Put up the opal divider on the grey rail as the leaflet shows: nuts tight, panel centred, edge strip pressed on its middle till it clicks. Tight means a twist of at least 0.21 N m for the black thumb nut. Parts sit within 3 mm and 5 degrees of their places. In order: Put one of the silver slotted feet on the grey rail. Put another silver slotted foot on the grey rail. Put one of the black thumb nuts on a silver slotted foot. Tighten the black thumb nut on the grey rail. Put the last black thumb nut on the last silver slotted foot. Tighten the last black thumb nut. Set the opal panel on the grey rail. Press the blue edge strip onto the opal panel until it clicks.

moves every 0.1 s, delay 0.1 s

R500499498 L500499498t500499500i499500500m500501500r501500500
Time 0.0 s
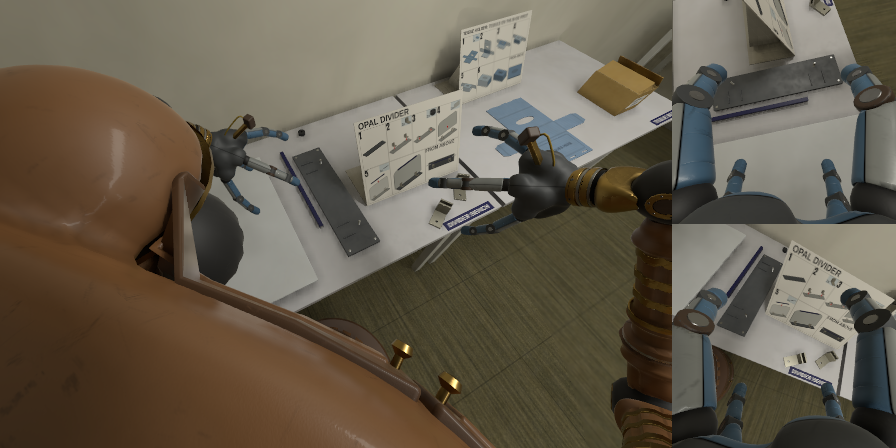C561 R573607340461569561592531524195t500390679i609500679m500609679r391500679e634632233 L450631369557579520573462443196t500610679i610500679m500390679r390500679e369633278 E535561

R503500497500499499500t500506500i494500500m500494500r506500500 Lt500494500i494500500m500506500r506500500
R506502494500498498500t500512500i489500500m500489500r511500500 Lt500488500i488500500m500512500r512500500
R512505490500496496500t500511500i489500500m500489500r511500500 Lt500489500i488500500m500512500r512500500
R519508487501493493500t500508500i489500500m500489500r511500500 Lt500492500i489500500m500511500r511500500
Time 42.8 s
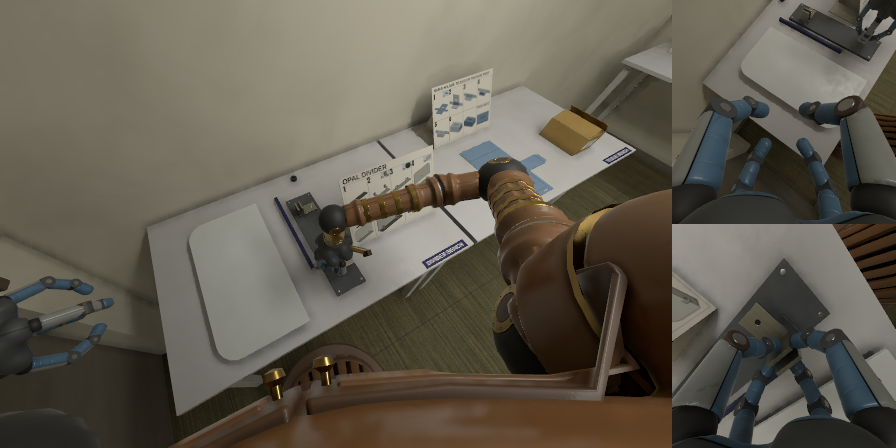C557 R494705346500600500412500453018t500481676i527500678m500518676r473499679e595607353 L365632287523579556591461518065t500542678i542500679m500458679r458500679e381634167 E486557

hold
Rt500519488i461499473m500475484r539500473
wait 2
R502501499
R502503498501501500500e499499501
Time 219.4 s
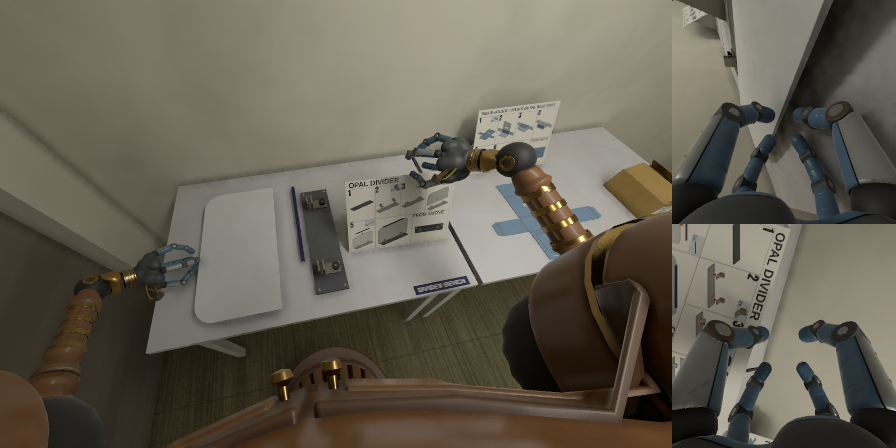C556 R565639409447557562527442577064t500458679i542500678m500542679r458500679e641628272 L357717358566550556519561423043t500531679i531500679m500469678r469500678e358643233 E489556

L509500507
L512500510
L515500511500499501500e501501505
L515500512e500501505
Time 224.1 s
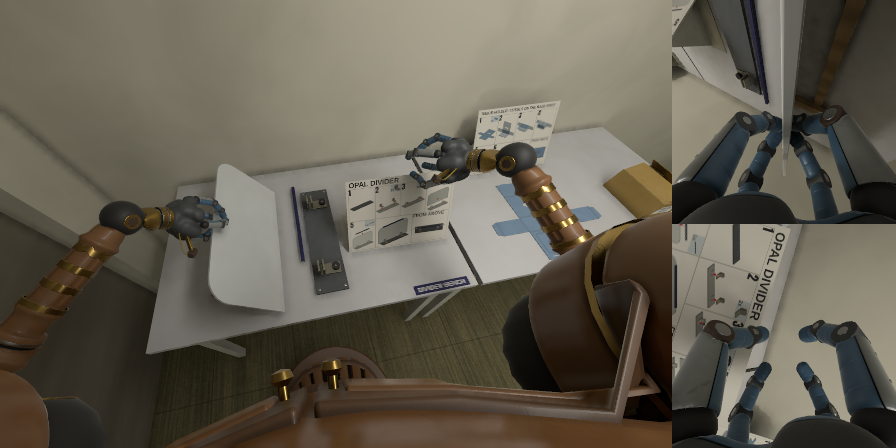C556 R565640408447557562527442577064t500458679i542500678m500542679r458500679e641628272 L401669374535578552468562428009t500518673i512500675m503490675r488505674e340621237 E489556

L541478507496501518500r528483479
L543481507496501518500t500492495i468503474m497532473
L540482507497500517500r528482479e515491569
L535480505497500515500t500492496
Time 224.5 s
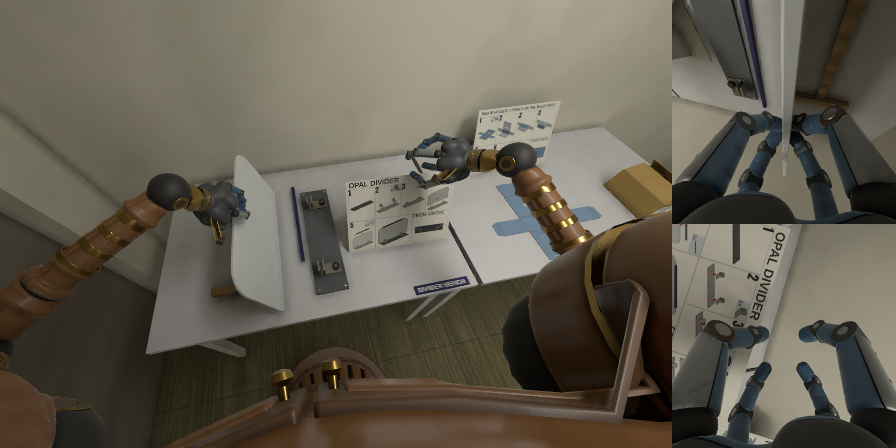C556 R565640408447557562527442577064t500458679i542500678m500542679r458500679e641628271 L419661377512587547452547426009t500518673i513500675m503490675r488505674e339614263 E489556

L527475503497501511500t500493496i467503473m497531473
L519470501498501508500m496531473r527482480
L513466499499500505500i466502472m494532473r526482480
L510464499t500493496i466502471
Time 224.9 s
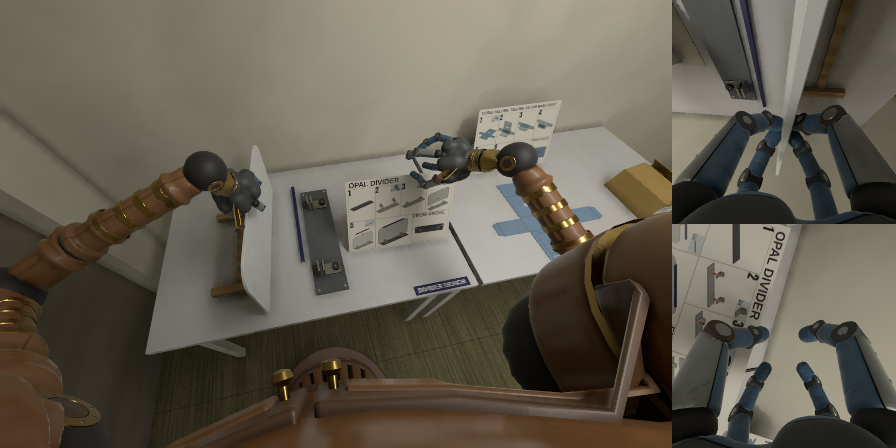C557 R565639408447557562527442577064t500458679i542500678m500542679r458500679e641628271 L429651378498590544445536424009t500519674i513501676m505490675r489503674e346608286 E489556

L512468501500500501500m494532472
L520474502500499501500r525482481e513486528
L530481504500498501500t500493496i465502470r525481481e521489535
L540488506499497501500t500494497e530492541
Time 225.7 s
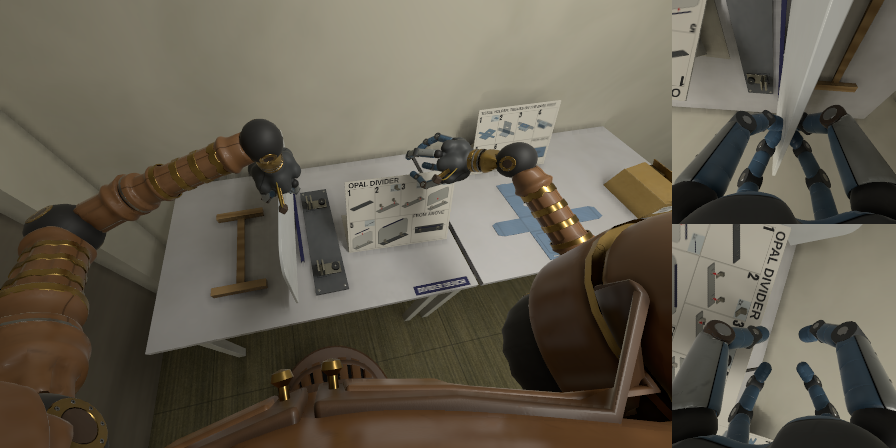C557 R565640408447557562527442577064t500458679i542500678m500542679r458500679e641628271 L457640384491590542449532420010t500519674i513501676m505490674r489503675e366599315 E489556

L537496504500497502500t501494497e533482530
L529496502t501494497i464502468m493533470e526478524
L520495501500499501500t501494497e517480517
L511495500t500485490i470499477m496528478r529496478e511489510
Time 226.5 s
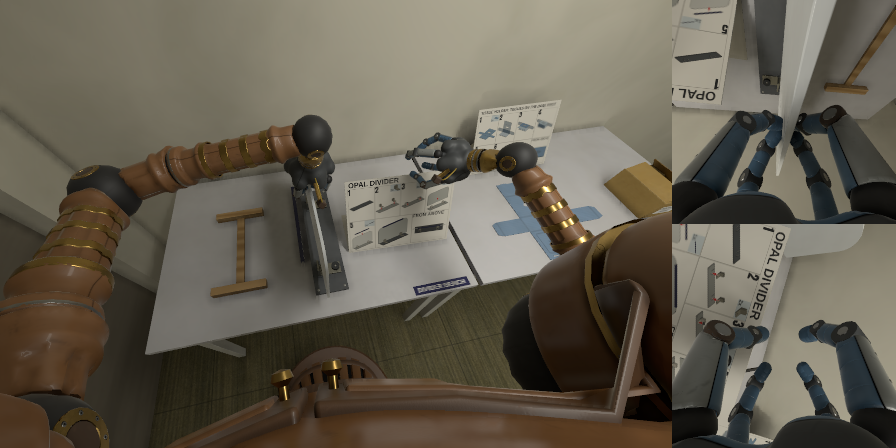C557 R564639408447557562527442577064t500458679i542500678m500542679r458500679e640628271 L475640387486590542452531418009t500518674i514501676m505490674r489505674e384590331 E489556

hold
Lr527493479
Lt500487491m496528478r527492479
hold
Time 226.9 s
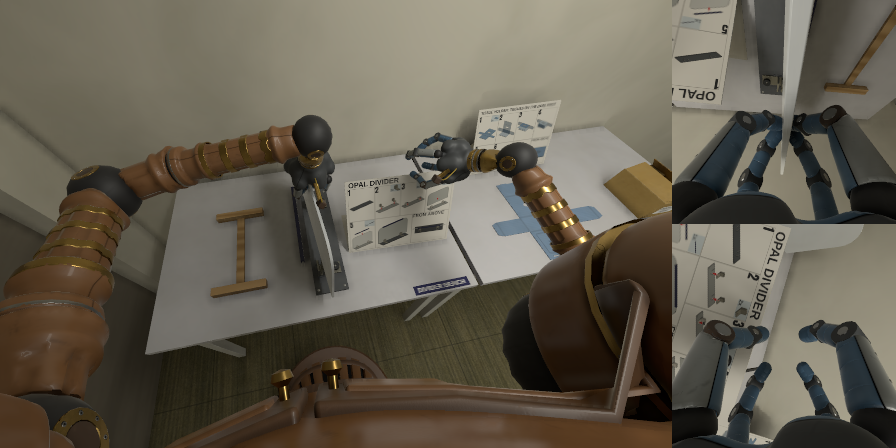C557 R564639408447557562527442577064t500458679i542500678m500542679r458500679e640628271 L475641387486590542452531418008t500518673i513501676m504491674r489506674e384590331 E489556

hold
Li469500476
Lr527491479
L499494496t500487492
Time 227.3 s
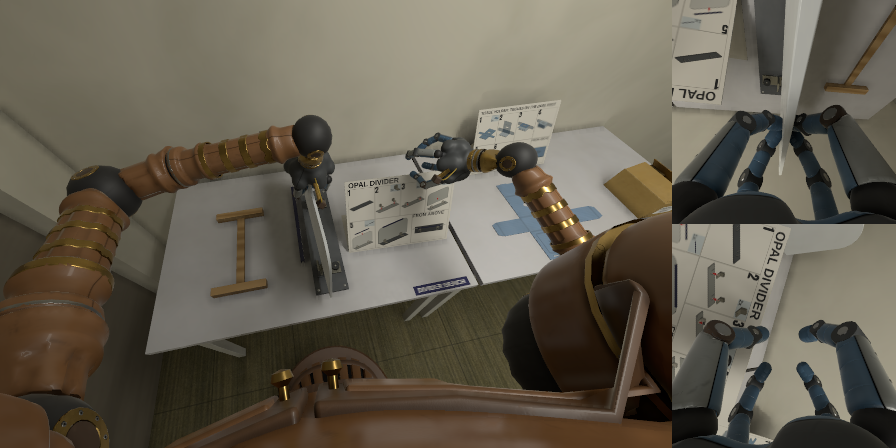C557 R564639408447557562527442577064t500458679i542500678m500542679r458500679e640628271 L475641387487590542451531418008t500518673i514501676m504491674r489506674e384590331 E489556

hold
L499494497
Lr527490479
hold
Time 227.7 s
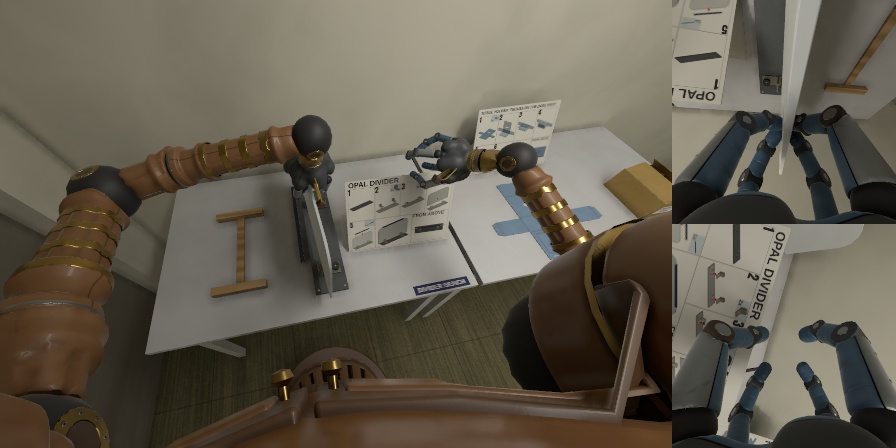C557 R564639408447557562527442577064t500458679i542500678m500542679r458500679e640628271 L475640387486590542451531418008t500518673i514501676m504491674r489505674e384590331 E489556

hold
Li468500475m496528477
L499495498500501500500r527490479
Lr527489479
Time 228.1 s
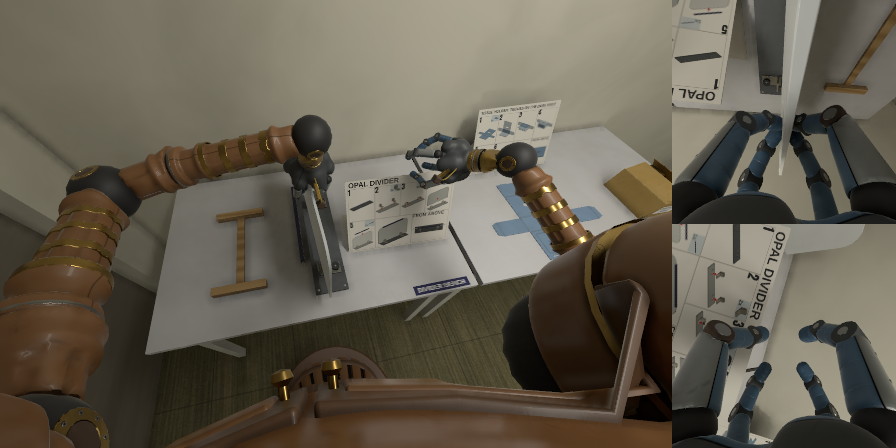C557 R564639408447557562527442577064t500458679i542500678m500542679r458500679e640628271 L475640387487590542451531418008t500518673i514501676m504491674r489505674e384590331 E489556

L500495499501502500500m497528477
L500495499501503500500t500488492
hold
L499495498500502500500
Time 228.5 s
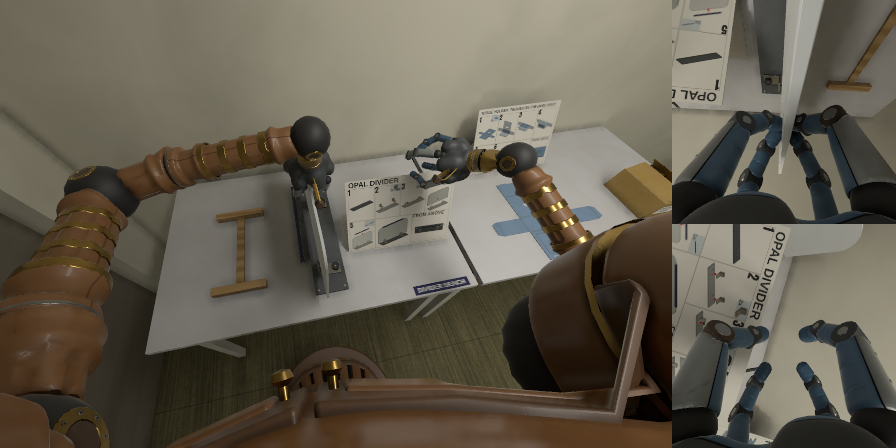C557 R564639408447557562527442577064t500458679i542500678m500542679r458500679e640628271 L475641388488590543449531420008t500518673i514501676m505490674r489505674e383590330 E489556

L500496499500502500500r527488479
L499496499500502500500
L499495498
hold
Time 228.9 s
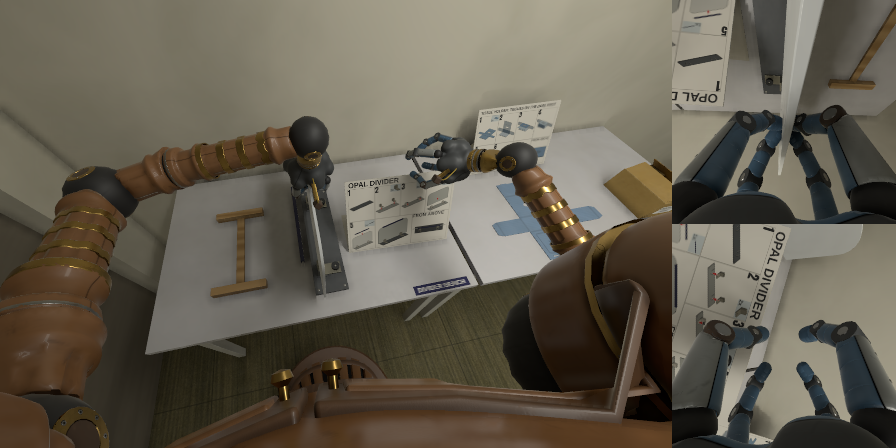C557 R564639408447557562527442577064t500458679i542500678m500542679r458500679e640628271 L475641388489590543446531421008t500518673i514501676m505490674r489505674e383590330 E489556

Lt500488493
hold
Lr527488479
Li468501474m497529476
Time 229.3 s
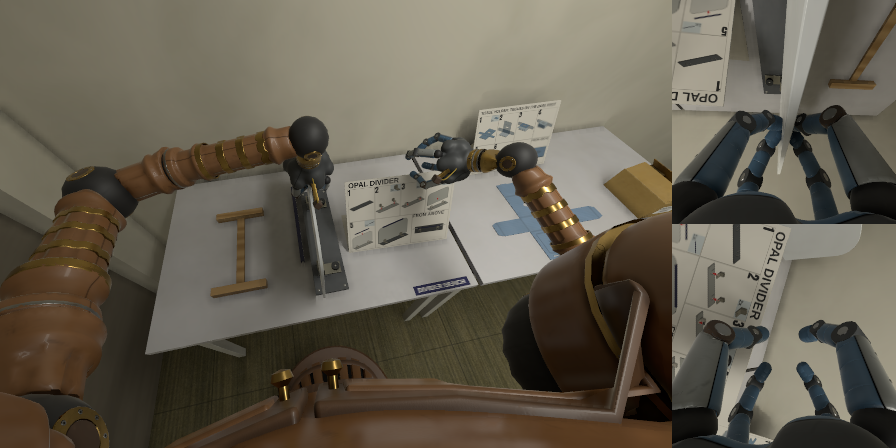C557 R564639408447557562527442577064t500458679i542500678m500542679r458500679e640628271 L475641388489590543446531422008t500518674i514501676m505490674r489505674e382590330 E489556

hold
Li467501474r527487479
Lt500489493
hold
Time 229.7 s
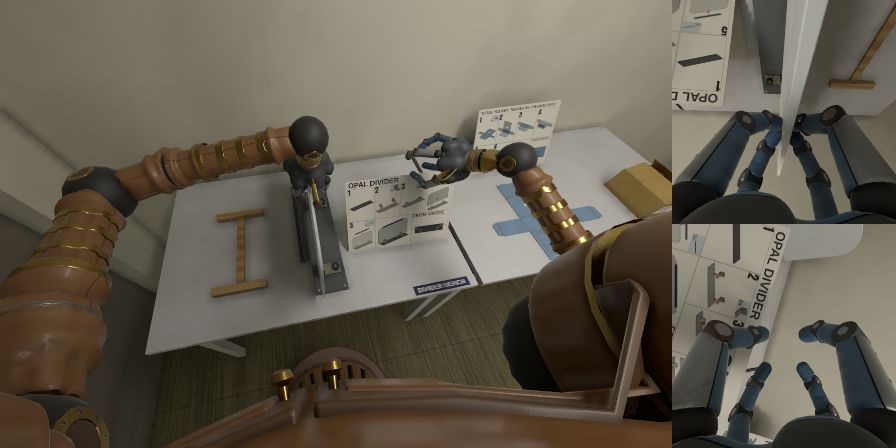C557 R564639408447557562527442577064t500458679i542500678m500542679r458500679e640628271 L475641388489590543446531422008t500518674i514501676m505490674r489505674e383590330 E489556

Lm496529476
hold
hold
Lr527486479
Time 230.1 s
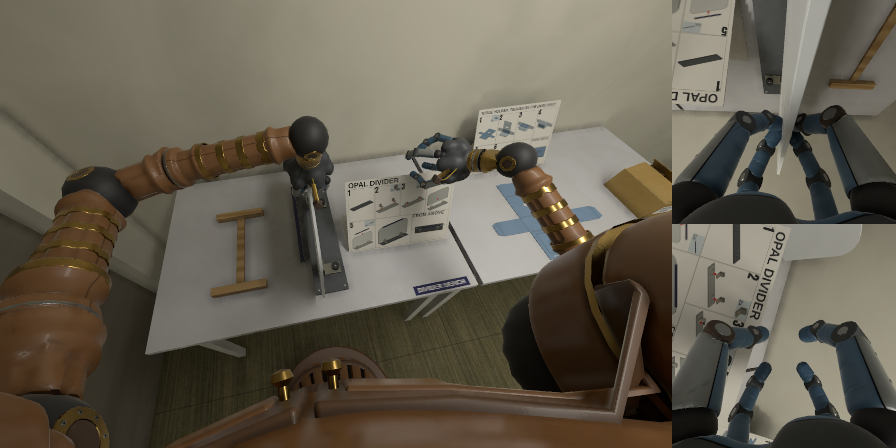C557 R564639408447557562527442577064t500458679i542500678m500542679r458500679e640628271 L475641388489590543446531422008t500518674i514501676m505490674r489505674e382590330 E489556

hold
hold
hold
hold
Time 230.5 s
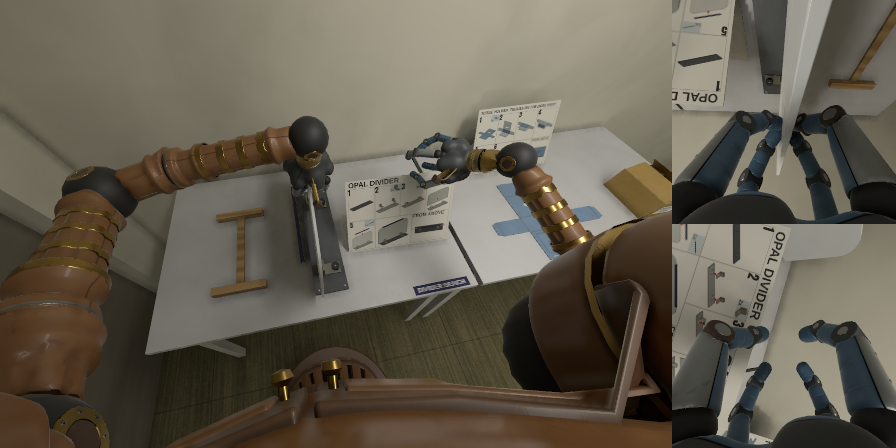C557 R564639408447557562527442577064t500458679i542500678m500542679r458500679e640628271 L475641388489590543446531422008t500518674i514501676m505490674r489505674e383590330 E489556

L500494498500499500500i467501473
Lm496530475
hold
L499495497501499500500t501490494
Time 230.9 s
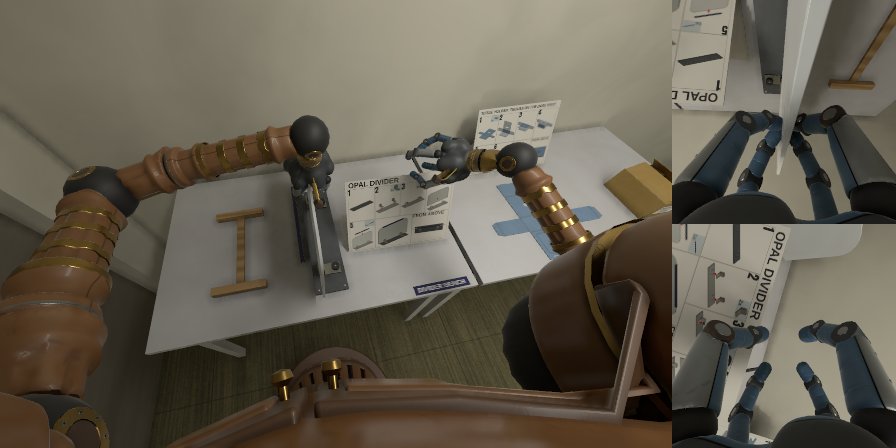C557 R564639408447557562527442577064t500458679i542500678m500542679r458500679e640628271 L475641389489590543447531421008t500518674i514501676m505490674r489505674e383590330 E489556

Lt501490494r527485479
L500495497500499500500t501490494i467502473
Lt501490494m496529476r526485479
Lt501490494
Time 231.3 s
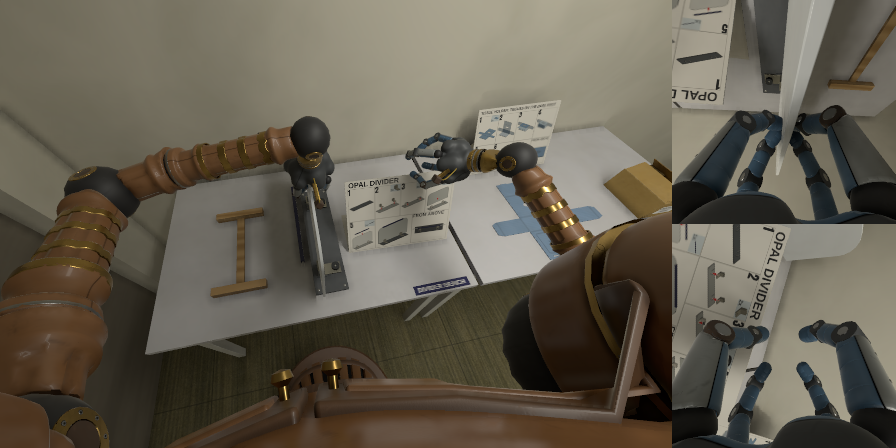C557 R564639408447557562527442577064t500458679i542500678m500542679r458500679e640628271 L475641389488589543448532420008t500518674i514501676m505491674r489505674e383590330 E489556

Lt501490494m496530475
Lt501490494
Lt501490494
Lt501490494i466502473
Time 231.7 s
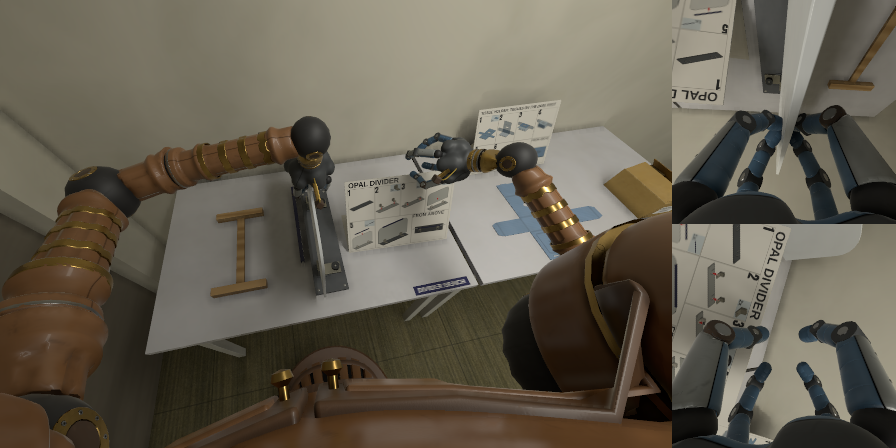C557 R564639408447557562527442577064t500458679i542500678m500542679r458500679e640628271 L475641389488589543448532420008t500518674i514501676m505491674r489505674e383590331 E489556

Lt501490494
Lt501490494
Lt501490494
Lt501490494r526484479
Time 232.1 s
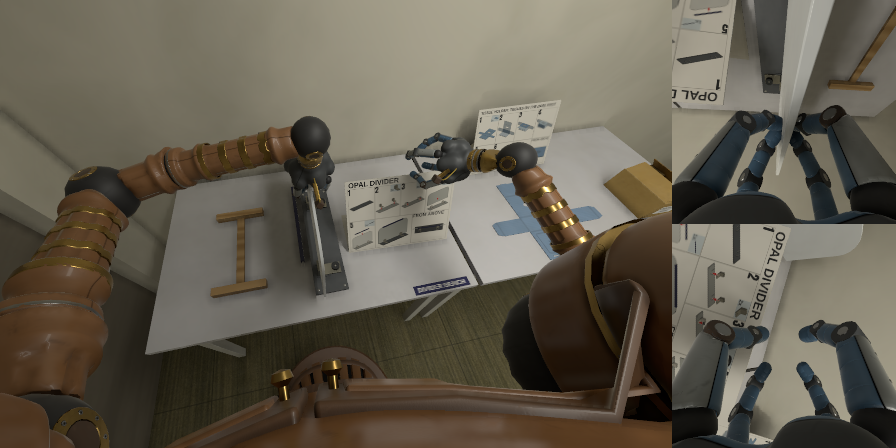C557 R564639408447557562527442577064t500458679i542500678m500542679r458500679e640628271 L475641389488589543448532420008t500518674i514501676m505491674r489505674e383590331 E489556

Lt501491494
Lt501491494i466502472
Lt501491494
Lt501491494
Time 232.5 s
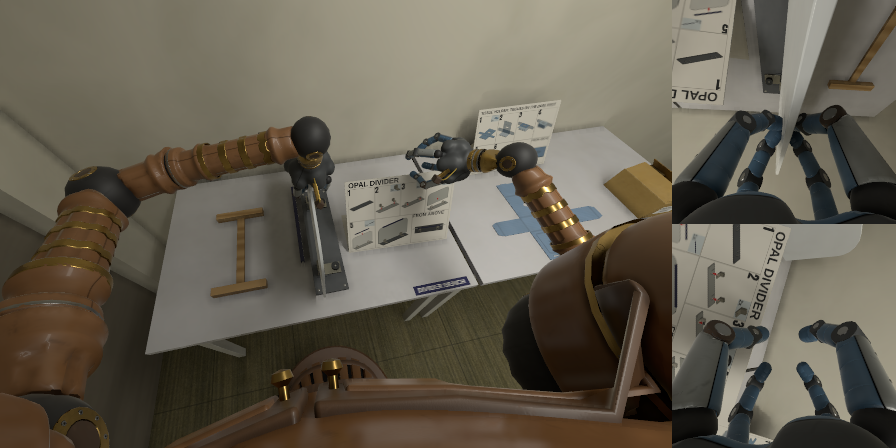C557 R564639408447557562527442577064t500458679i542500678m500542679r458500679e640628271 L475641389488589543448532420008t500518674i514501676m505491674r489504674e383590331 E489556

Lt501491495
Lt501491495
Lt501491495r526484480
Lt501491495
L499494497500499500500t501491495
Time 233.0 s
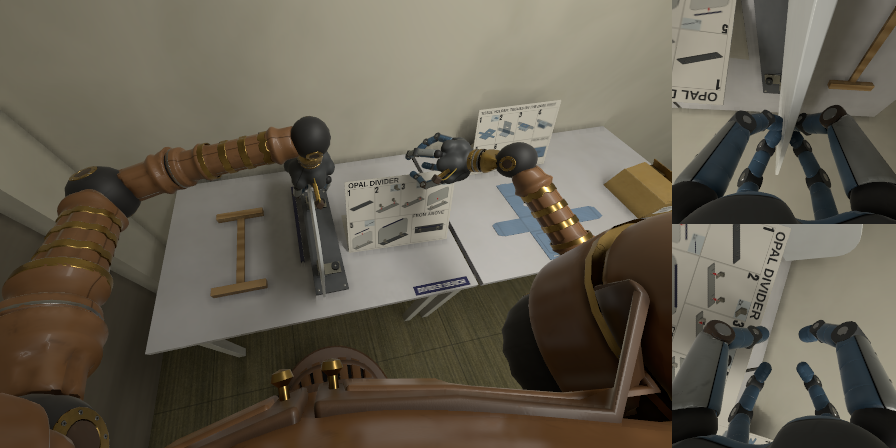C557 R564639408447557562527442577064t500458679i542500678m500542679r458500679e640628271 L475641389488589543448532420009t500519674i514501676m505491674r489505674e383590331 E489556

Lt501491495e502496502
Lt501491495
L499495498500499501500t501491495r526483480
Lt501491495
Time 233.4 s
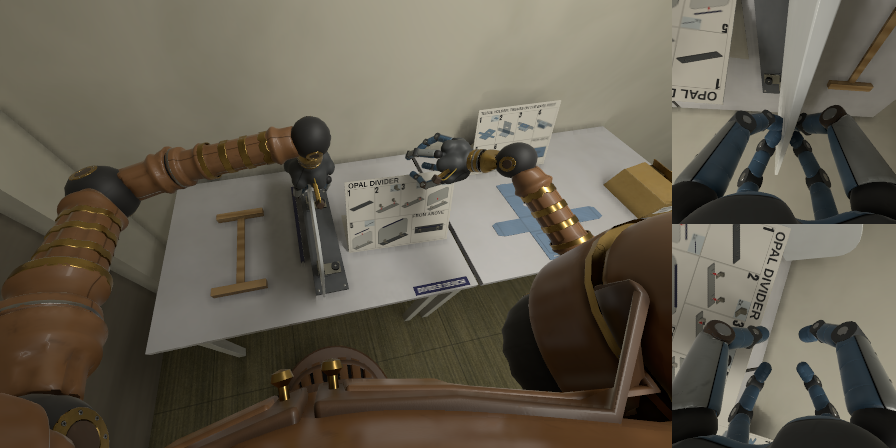C557 R564640408447557562527442577064t500458679i542500678m500542679r458500679e640628270 L475641389488589543449532420009t500519674i514501676m505491674r489504674e383590331 E489556

L500496497t501491495
L500498497t501491495
L499499497t501491495
L499499497t501491495
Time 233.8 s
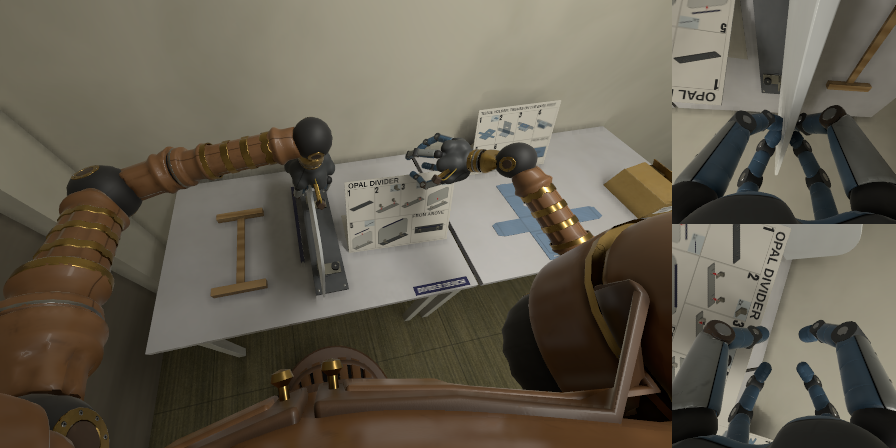C557 R564640408447557562527442577064t500458679i542500678m500542679r458500679e640628270 L475642389487589543449531419009t500518674i514501676m505491674r489504674e384590331 E489556

L499499497t501491495
L499500497t501492495m495529476
L499502497t501492495
L498504497t501492495
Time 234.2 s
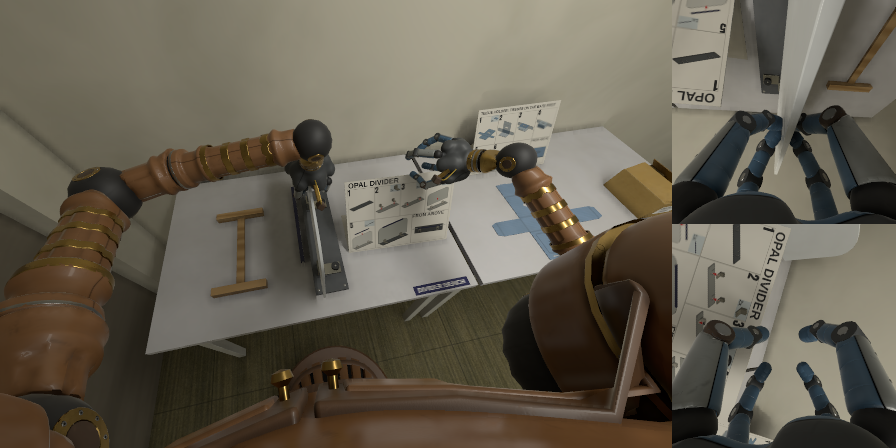C557 R564640408447557562527442577064t500458679i542500678m500542679r458500679e640628271 L475643389487589543449531420008t500518674i514501676m505490674r489504674e384591331 E489556

L497506497
L499495498500500500500t501493496i466503472
L501495498
Lt501492496
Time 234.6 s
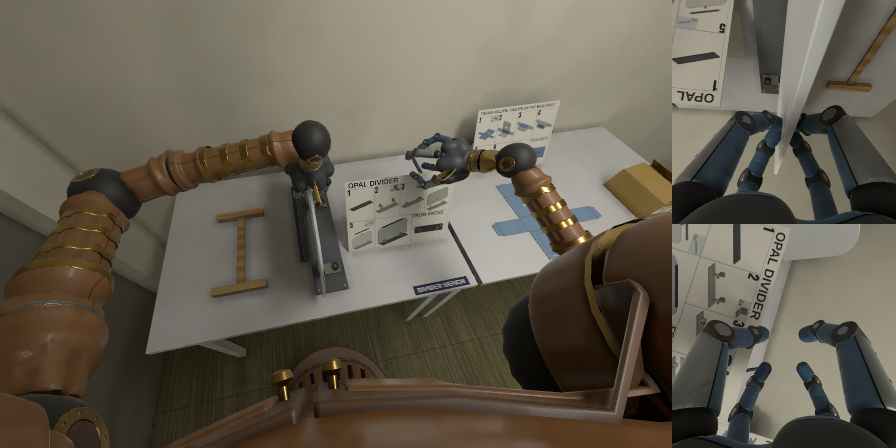C557 R564640408447557562527442577064t500458679i542500678m500542679r458500679e640628271 L475643389487589543449532420009t500518674i514501676m505490674r489504674e384591331 E489556

L500495497t501492496
Lt501492495m495530475
Lt501493495
Lt501493495
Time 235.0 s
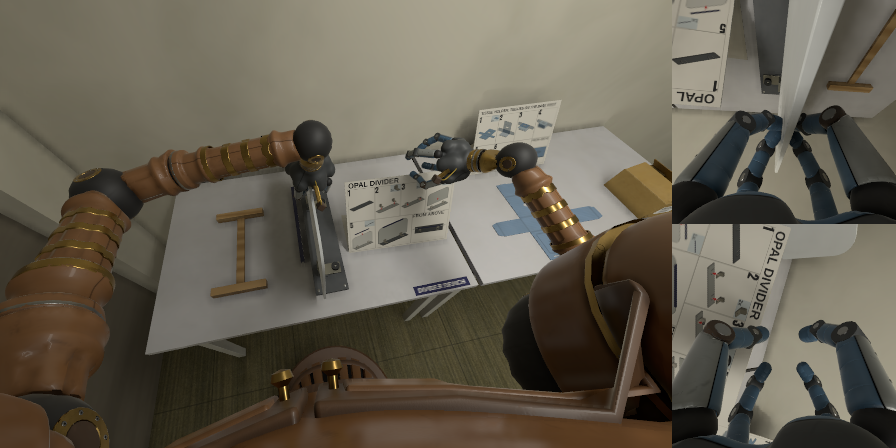C557 R564640408447557562527442577064t500458679i542500678m500542679r458500679e640628270 L475643388487589543449531420009t500518674i514501676m505490674r489504675e384591330 E489556

Lt501493495
Lt501493496r526483480
Lt501493496i465502471
Lt501493496
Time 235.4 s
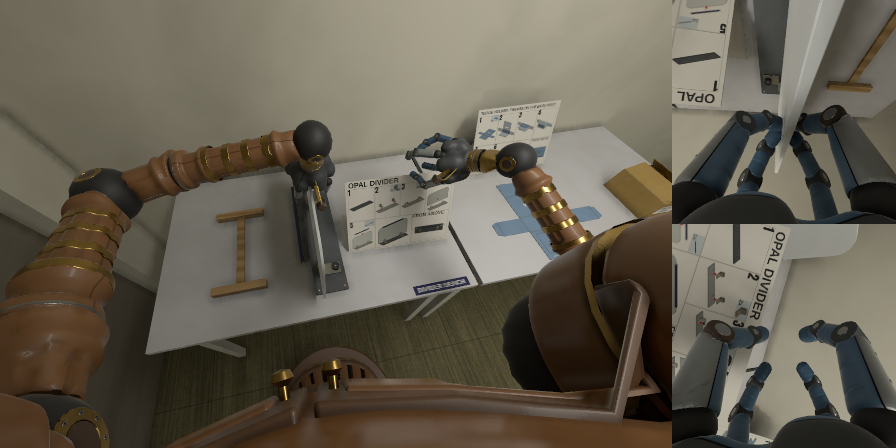C557 R564640408447557562527442577064t500458679i542500678m500542679r458500679e640628271 L475643389487589543449531420009t500518673i514501676m505490674r489504675e384591331 E489556

Lt501493496
Lt501493496
Lt501493496
Lt501493496
Lt501493496
L500494497t501493496
L500492497t501493496
L500489497t501493497
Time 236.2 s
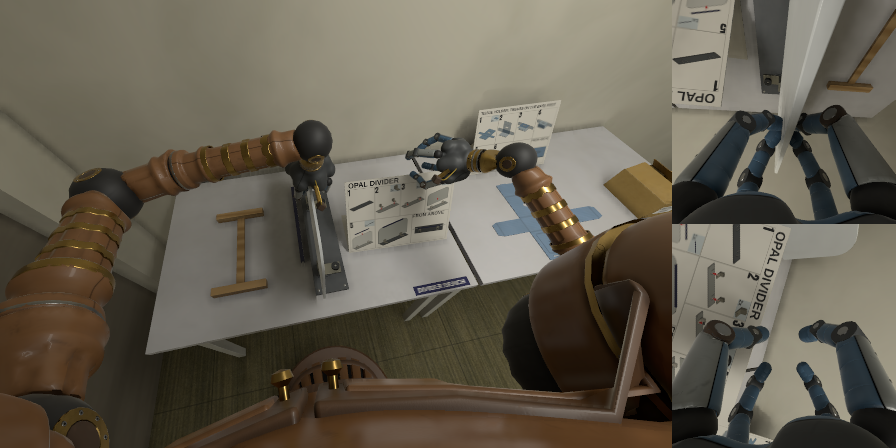C557 R564640408447557562527442577064t500458679i542500678m500542679r458500679e640628270 L475643388487589543449531420009t500518674i514501676m505490674r489504675e384591331 E489556

L499488497t501493497
L499489497t501493496
L499491497t502493496r525482480
Lt502493496
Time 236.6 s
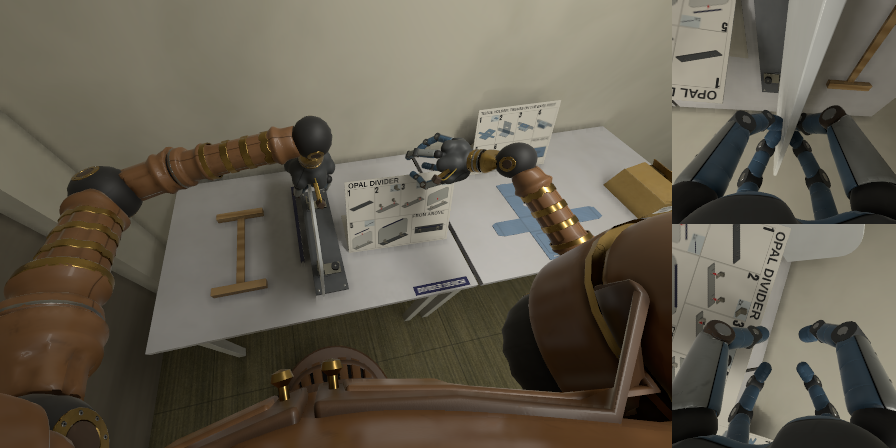C557 R564640408447557562527442577064t500458679i542500678m500542679r458500679e640628270 L475640388487589543449532420009t500518674i514501676m505490674r489504675e384590331 E489556

L500494498t502493496
Lt502493496
Lt502493496
Lt502493496
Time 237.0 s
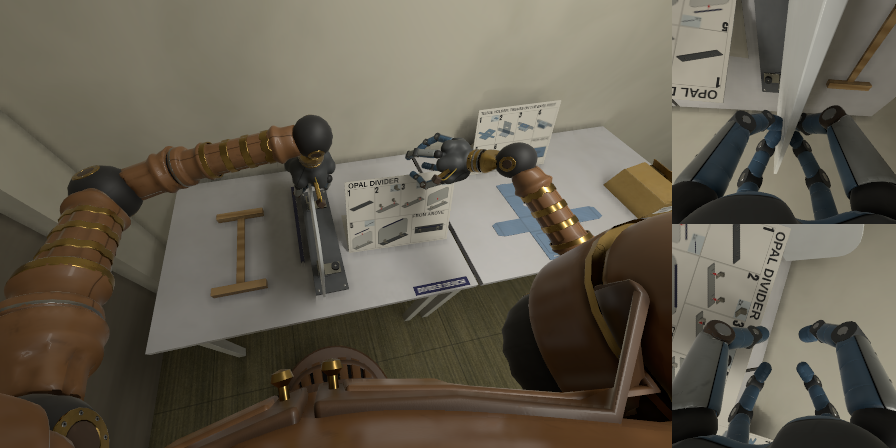C557 R564640408447557562527442577064t500458679i542500678m500542679r458500679e640628270 L475640389487589543449531420009t500518674i514501676m505490674r489504675e384590331 E489556

Lt502493496
Lt502494496
Lt502494496
Lt502494496
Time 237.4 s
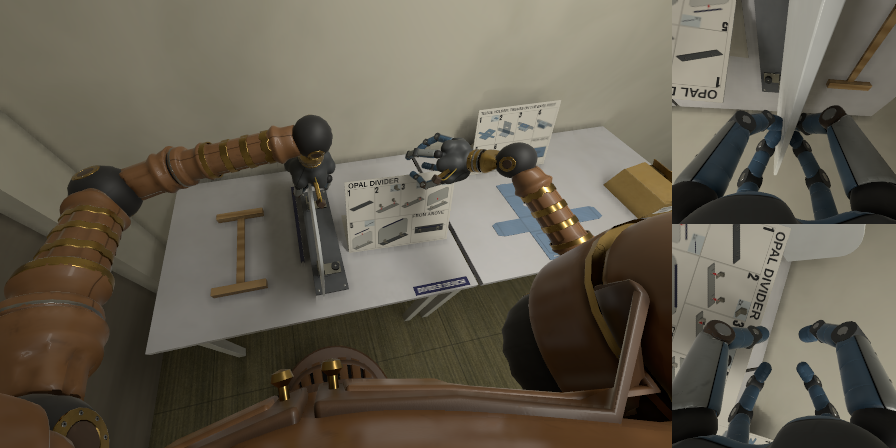C557 R564640408447557562527442577064t500458679i542500678m500542679r458500679e640628270 L475640389487589543449532420009t500518674i514501676m505490674r489504675e384590331 E489556

Lt502494497
Lt502494497
Lt502494497
Lt502494497
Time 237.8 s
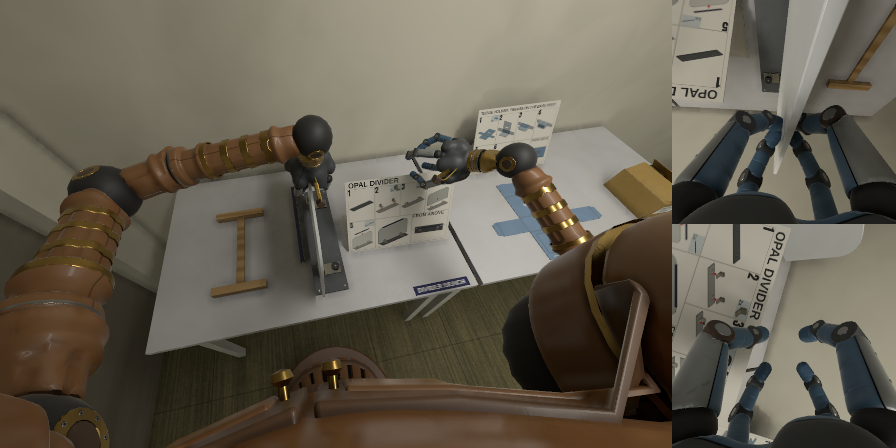C557 R564640408447557562527442577064t500458679i542500678m500542679r458500679e640628270 L475640389487589543449532420009t500519674i514501676m505490674r489504675e384590331 E489556

Lt502494497
Lt502494496
Lt502494496
Lt502494496
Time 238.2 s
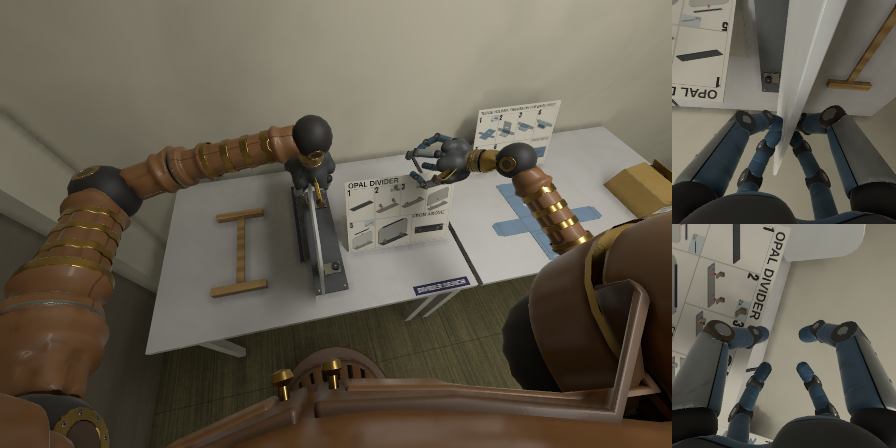C557 R564640408447557562527442577064t500458679i542500678m500542679r458500679e640628270 L475640389487589543449532420009t500519674i514501676m505490674r489504675e384590331 E489556

L499495497499499500500t502494497
L499496497t502494497
L499496497500499500500t502494497
L499496497500499500500t502494497m494530475
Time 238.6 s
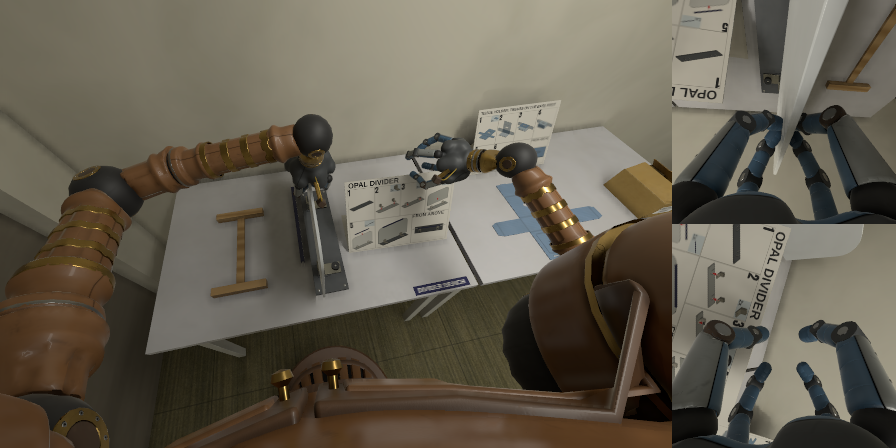C557 R564640408447557562527442577064t500458679i542500678m500542679r458500679e640628270 L475640388487590542450531419009t500519674i514501676m505490674r489504675e385590331 E489556

L499496497500499500500t502494497
L499497497500499500500t502494497
L499498497t502494496i465502470
L500498497t502494496
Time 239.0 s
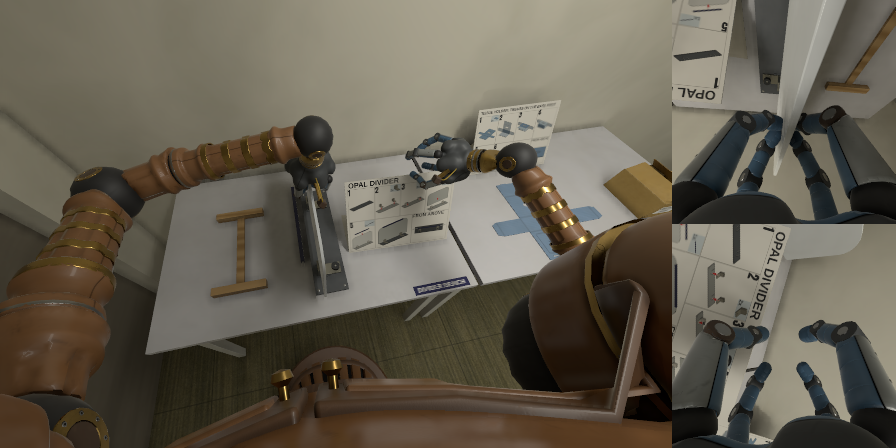C557 R564640408447557562527442577064t500458679i542500678m500542679r458500679e640628270 L475641388486590542451531418009t500519674i514501676m505490674r489504675e385591331 E489556

L500498497t502494496
L499499497t502494497
L499499497t502494497
L499499497t502494497
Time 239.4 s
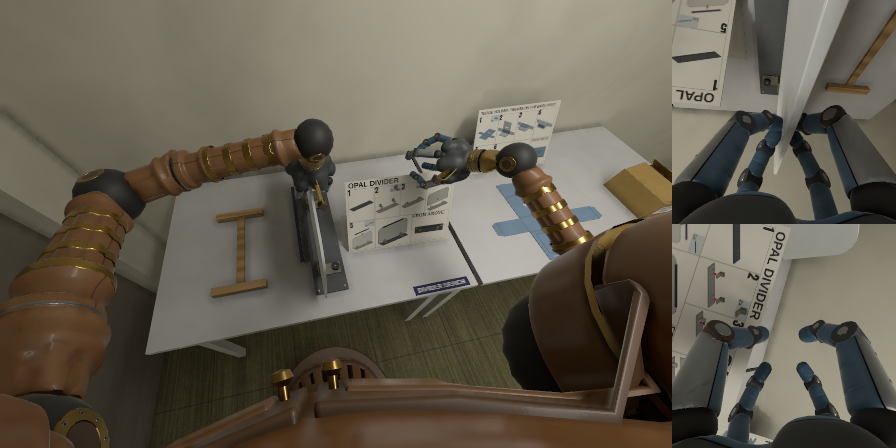C557 R564640408447557562527442577064t500458679i542500678m500542679r458500679e640628270 L475643388486590542451531418009t500519674i514501676m505490674r489504675e385592331 E489556

L499499497t502494497
L498500497t502494496r525481480
L497500497t502494496e500499500
L497499497t502494497e499499500
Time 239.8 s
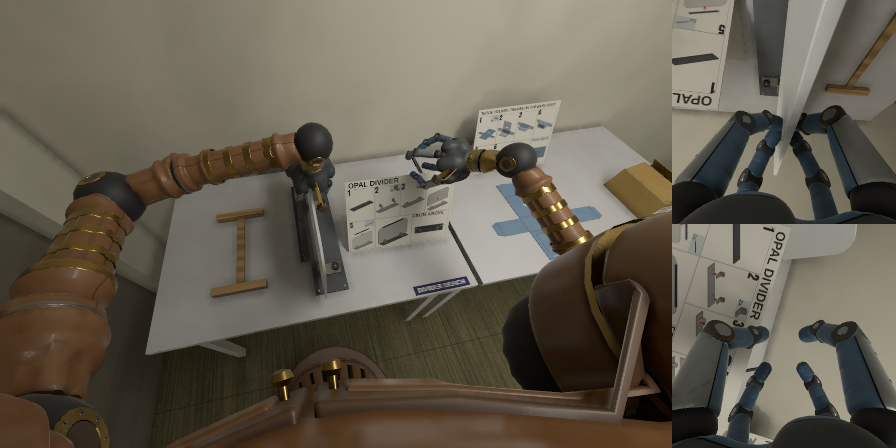C557 R564640408447557562527442577064t500458679i542500678m500542679r458500679e640628270 L475645388486590542451531418009t500519674i514501676m505490674r489504675e385593330 E489556

L498499497t502494497
L498499497t502494497
L499500497t502494497
L499500497t502494497
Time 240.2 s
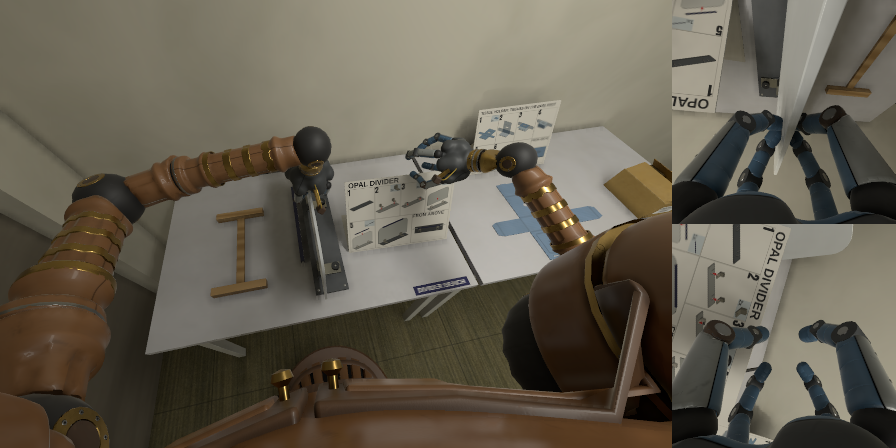C557 R564640408447557562527442577064t500458679i542500678m500542679r458500679e640628271 L474647388486590542452531418009t500518674i514501676m505490674r489504675e384594330 E489556

L499500497t502494497
L499500497t502494496
L499500497t502494496
L499500497t502495496e502499501
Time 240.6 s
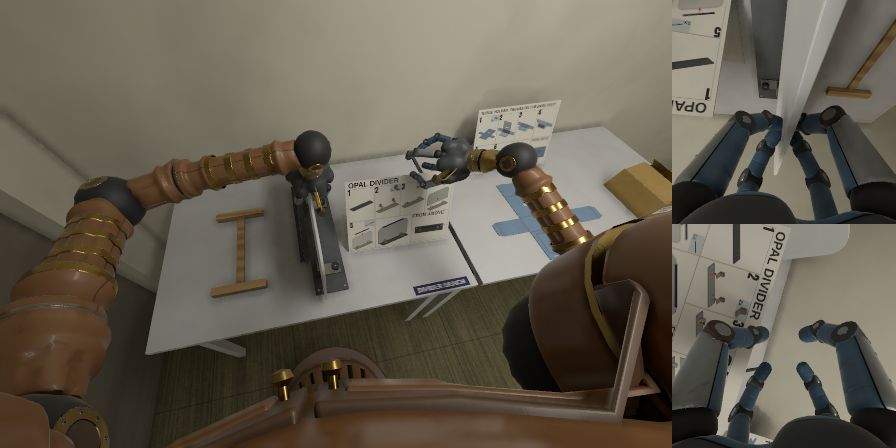C557 R564640408447557562527442577064t500458679i542500678m500542679r458500679e640628271 L474650388486590542452531418009t500518674i514501676m505490674r489504675e384596329 E489556

L499500497t502495497e502499501
L500500497t502495497e502500501
L500500498t502494497e502501501
L499499498t502494497e502500501
